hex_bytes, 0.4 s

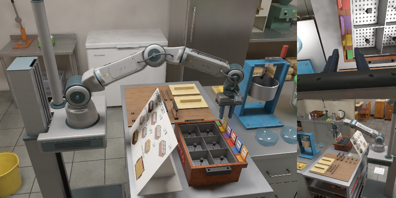R 377 674 951, 0 100 0, -99 0 -12, 34. Base. Camera 859, 1 52 85, 100 -1 0

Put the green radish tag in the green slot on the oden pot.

519A996C2800800800B12800800800
